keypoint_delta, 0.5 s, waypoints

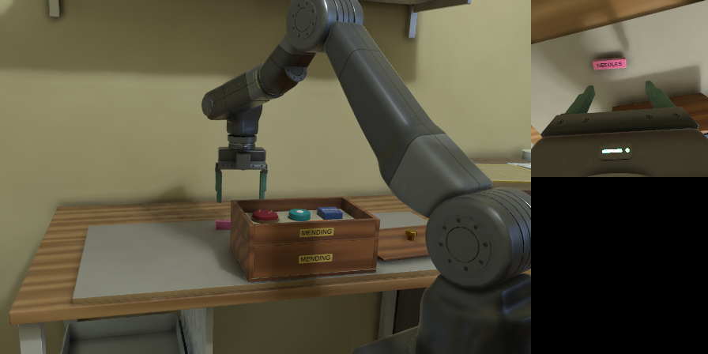R -48 319 1173, 0 100 -1, 99 0 15, 93. Base. Camera 421, 1 22 98, 100 -4 0

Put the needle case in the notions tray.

R477528527498499502499500500 B500500500
